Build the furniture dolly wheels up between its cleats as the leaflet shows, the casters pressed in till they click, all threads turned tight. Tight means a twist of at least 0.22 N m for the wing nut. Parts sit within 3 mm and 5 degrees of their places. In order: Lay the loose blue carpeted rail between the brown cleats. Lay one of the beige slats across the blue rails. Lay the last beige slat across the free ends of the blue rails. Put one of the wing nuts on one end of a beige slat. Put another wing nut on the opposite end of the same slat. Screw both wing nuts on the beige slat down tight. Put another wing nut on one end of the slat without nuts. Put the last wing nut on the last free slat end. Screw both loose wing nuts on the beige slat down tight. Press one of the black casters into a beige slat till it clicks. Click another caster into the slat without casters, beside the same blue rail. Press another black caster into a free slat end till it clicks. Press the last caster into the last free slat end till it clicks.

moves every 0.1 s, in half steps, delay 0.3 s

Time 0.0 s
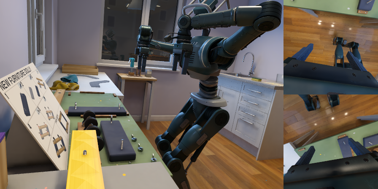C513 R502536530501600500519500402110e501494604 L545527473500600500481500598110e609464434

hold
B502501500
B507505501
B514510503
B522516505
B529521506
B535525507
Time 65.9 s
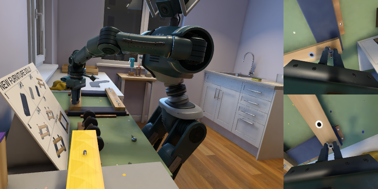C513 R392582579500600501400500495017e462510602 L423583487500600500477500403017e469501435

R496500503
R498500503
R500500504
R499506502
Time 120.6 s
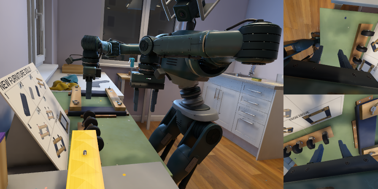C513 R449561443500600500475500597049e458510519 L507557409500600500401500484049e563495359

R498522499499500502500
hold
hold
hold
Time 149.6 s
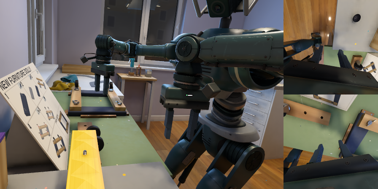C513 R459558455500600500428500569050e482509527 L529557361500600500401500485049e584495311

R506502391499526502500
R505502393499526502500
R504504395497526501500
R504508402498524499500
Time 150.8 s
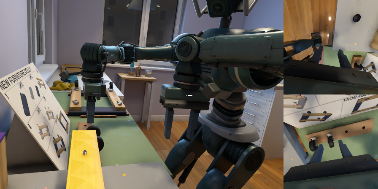C513 R462569401500600500467500595050e481513473 L529557361500600500401500485049e584495311

R500500500
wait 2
R501518498
R499536497500498500500
R499548497
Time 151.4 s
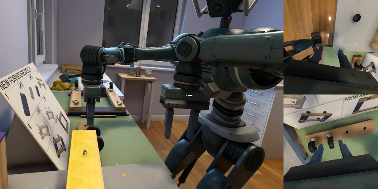C513 R462570401500600500467500594050e481514473 L529557361500600500401500485049e584495311

R498548499
R500550500
R500548500500500500492
R500540500
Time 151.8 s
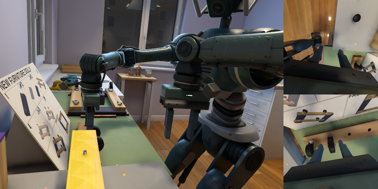C513 R462577400500600500466500594050e482517473 L529557361500600500401500485049e584495311

R501530498
R500516500
hold
hold
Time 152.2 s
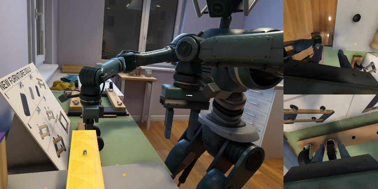C513 R462587400500600500466500594042e483521472 L529557361500600500401500485049e584495311

R500500500500500500471
hold
hold
hold
hold
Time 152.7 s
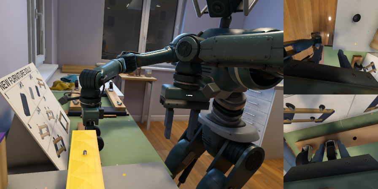C513 R462588400500600500466500594042e484522471 L529557361500600500401500485049e584495311

hold
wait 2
R500474500
R499448502
R495422513500494500500
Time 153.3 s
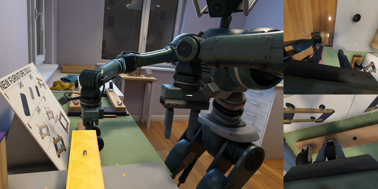C513 R462588400500600500466500594026e484522471 L529557361500600500401500485049e584495311

R488412530500488500500
R476428555500478500500
R468454578501468498500
R461474591501462498500
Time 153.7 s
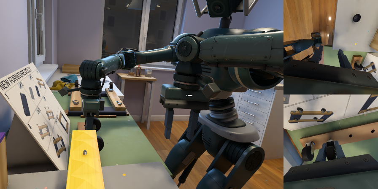C513 R461578401500600500465500593026e482518473 L529557361500600500401500485049e584495311

R460484592500462500500
R460488592500462500500
R460490592501462498500
R460490592501462498500
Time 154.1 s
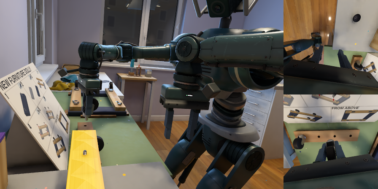C513 R455567416500600500445500584026e477512488 L529557361500600500401500485049e584495311

R460490592500462500500
R460488592500462500500
R461488591500462500500
R461488591502462501500
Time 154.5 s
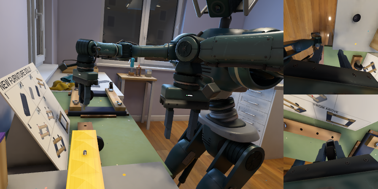C513 R446565437500600499424500564026e477510505 L529557361500600500401500485049e584495311

R460488592502462501500
R460488592500462500500
R460490592501460498500
R460490592503460499500
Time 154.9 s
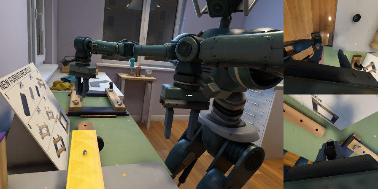C513 R437562457500600499408500540026e480509519 L529557361500600500401500485049e584495311

R460490592500462500500
R460490592500462500500
R460490592500462500500
R462500589502462501500
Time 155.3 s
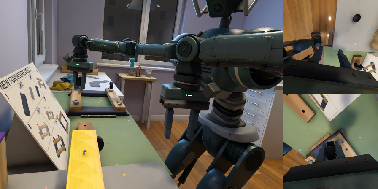C513 R429560477500600500401500512026e483507529 L529557361500600500401500485049e584495311

R465514584502464501500
R472540562500474500500
R481558538499484502500
R493556517
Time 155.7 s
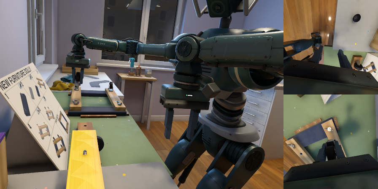C513 R420559497500600500401500484026e485506534 L529557361500600500401500485049e584495311

R499538506502496501500
R500520500
hold
hold
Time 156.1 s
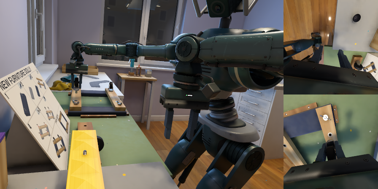C513 R416569507500600499404500470026e486510534 L529557361500600500401500485049e584495311

hold
hold
hold
R504512489
R507524479
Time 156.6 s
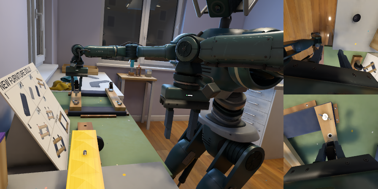C513 R416572507500600500405500470026e486511534 L529557361500600500401500485049e584495311

R505526482
R500522491
R500522496
R501520498
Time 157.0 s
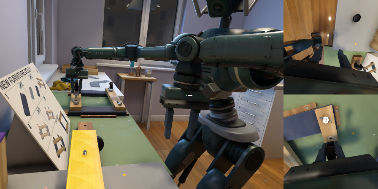C513 R417575504500600500405500470026e486512533 L529557361500600500401500485049e584495311

R500512500
R500504500
hold
hold
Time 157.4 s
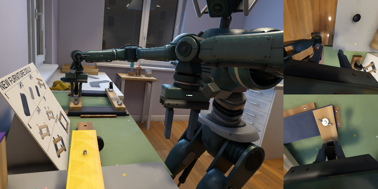C513 R417580503500600500405500470026e485514532 L529557361500600500401500485049e584495311

R500508500
R500518500
R500522500
R498520499
R498526499
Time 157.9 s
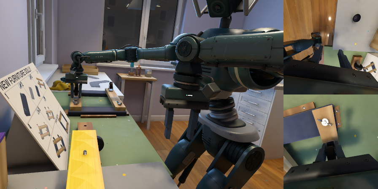C513 R417581503500600500405500470026e485514532 L529557361500600500401500485049e584495311

R498534499
hold
R500534500
hold
